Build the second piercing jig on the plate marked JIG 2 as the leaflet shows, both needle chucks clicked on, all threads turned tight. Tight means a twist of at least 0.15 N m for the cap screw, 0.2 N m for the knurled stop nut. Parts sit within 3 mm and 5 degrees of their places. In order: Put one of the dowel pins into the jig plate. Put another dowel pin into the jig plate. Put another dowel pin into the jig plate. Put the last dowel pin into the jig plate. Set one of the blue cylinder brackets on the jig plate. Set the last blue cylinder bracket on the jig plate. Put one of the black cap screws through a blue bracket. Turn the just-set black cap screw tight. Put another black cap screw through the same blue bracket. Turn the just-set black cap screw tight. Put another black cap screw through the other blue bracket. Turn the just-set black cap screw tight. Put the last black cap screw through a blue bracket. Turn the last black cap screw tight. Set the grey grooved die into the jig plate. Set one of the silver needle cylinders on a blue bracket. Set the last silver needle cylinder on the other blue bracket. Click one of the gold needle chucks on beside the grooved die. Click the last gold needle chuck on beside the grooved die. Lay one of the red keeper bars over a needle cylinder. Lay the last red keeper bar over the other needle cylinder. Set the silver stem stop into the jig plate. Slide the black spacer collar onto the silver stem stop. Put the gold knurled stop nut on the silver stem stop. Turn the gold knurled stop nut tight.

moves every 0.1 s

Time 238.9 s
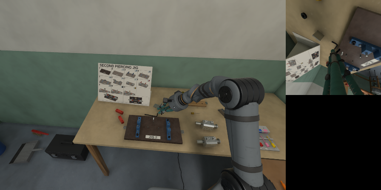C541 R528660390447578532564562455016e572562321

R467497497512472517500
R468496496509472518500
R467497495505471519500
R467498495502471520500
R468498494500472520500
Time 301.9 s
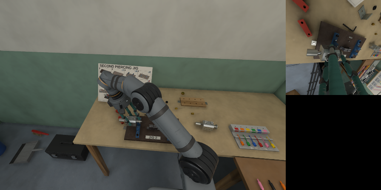C541 R486653368537593496553482583057e503577332

R500504501
R500504500
R500504499
R500504500
R502504500
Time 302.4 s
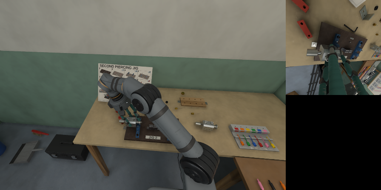C541 R486657368537593497553481583057e503578332

R503503500
R502504499
R500504499
R500504500
R500504500
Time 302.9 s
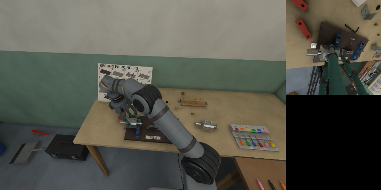C541 R487660368537593497553481583057e504579333

R500505500
R500504500
R500504500
R500504499
R500504499
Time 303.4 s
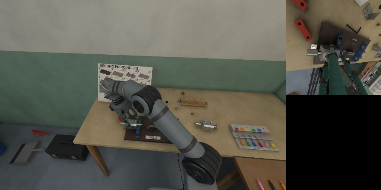C541 R487663368537593497553481583057e504581333

R500504500
R500505500
R500505500
R500503499
R500499500
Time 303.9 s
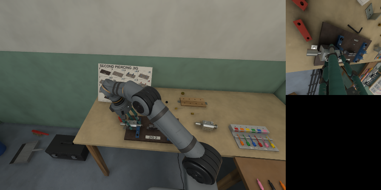C541 R487664369537593497553481583057e503582334

hold
hold
hold
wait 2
R500499500500500500510
R500500499
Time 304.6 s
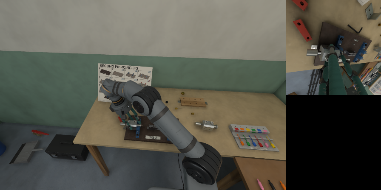C541 R487664368537593497553481583057e503582333

hold
hold
hold
R500494500
R500485500
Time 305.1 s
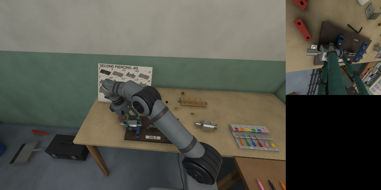C541 R487664368537593497553481583067e504581333

R505475500
R514468500500500499519
R531474501500501499500
R548488501
R559498502500502500500
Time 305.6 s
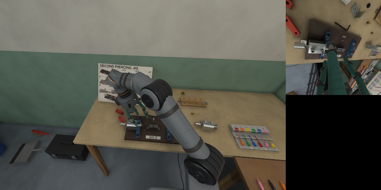C541 R500651369537593497553481582080e514571331

R561501501499502500500
R561502501499502499500
R561502501500502499500e543491492
R561502501500502500500e543493492
R562502501499502500500
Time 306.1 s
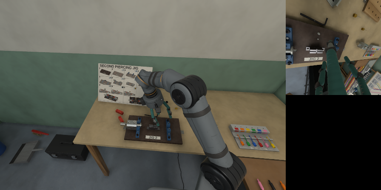C541 R530652369537593496556481581086e539565326

R561502501500502500500
R560502501500502499500
R561501501500502499500
R562502502500502499500
R562502502500502500500
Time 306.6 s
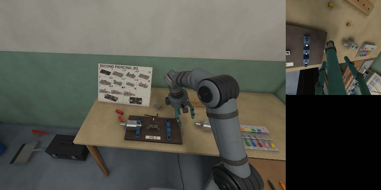C541 R567654370537593494559481578086e559562323

R561502501500502500500
R558501501500502499500e530503496
R555501501500502499500e528504497
R546501501e523503499
R534501501e517502499
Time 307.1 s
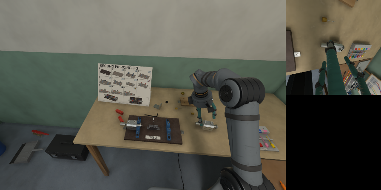C541 R597655370537593492562482577086e575562322

R520501501501501499500
R511500500
R504500500
R501500500
hold
hold
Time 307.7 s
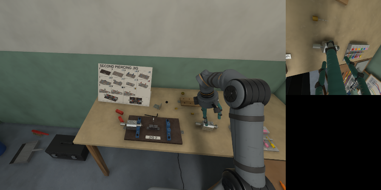C541 R604655370537593493562481576086e578563321

hold
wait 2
R505506499499500501490
R510513498
R511519498
R508521498
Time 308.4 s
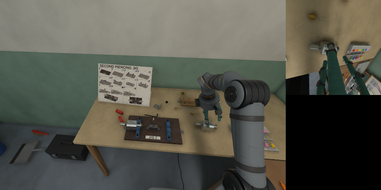C541 R607660369536593492562482576076e580565323

R505521499
R504519499
R503513499
R502507500500500500460
R500503500500500500460
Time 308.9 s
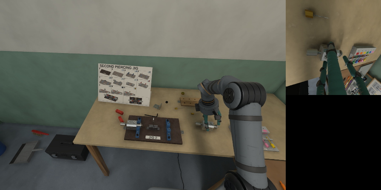C541 R609668369536593492562482576076e581568325

R500500501500500500460
R500499500500500500460
R500500500500500500460
R500500500500500500490
R500500500500500500490
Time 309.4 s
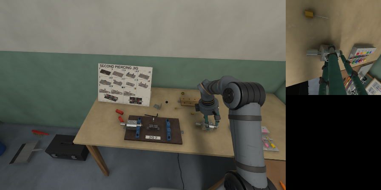C541 R609669369537593492562482576057e581569325

R500500500500500500490
hold
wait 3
R500491500
R499482500500502500500
R493477499501509501500
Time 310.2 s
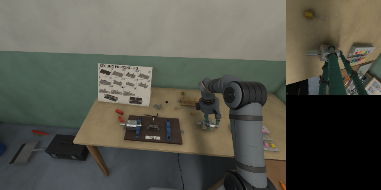C541 R609665369536593491563482575057e581567324

R487478498500517500500
R482485497499525500500
R479492497500531500500
R477495496500533500500
R477495496500533500500e497510514
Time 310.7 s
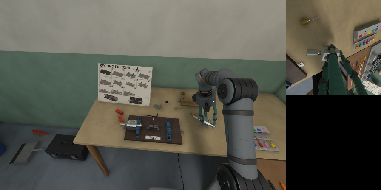C541 R599658367528593475591483537057e577568330

R476496496500533500500
R476496496500533500500
R476495497500533500500
R476495497500533500500
R477496496500533501500
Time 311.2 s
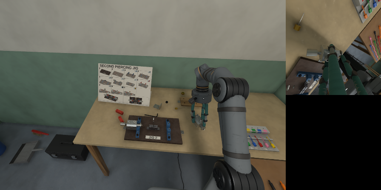C541 R586656365508593463595482475057e577571335

R477495497500533501500
R476495497500533500500
R476495498500533500500e507498490
R476495498500533501500
R477494497501534501500
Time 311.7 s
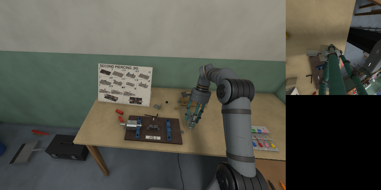C541 R573654364485593466561482423057e580571332

R477494498501534500500
R477494498500534500500
R477494498500534501500
R477494498500533501500
R478494498500533500500
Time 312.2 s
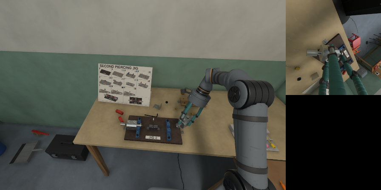C541 R560652363467593482503482402057e582564320

R478495499500533500500
R480495499500531500500
R482496499500528500500
R487500499500521500500e497496482
R492505499500512500500e498500490
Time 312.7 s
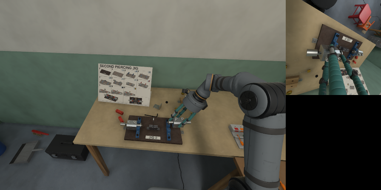C541 R550651363463593502451483414057e580558308

R497506499500506501500
R499504500
R500502500
hold
hold
